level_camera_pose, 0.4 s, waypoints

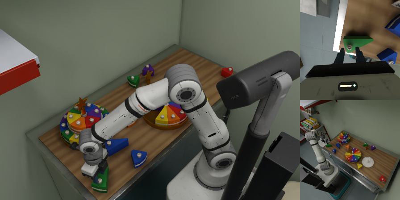R -203 938 568, 1 100 1, 38 -1 92, 35. Base. Camera 1941, 0 68 73, 100 0 0
R449734392501600501538499592035 B500500500

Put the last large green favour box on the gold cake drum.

R449742392500600501538499592029
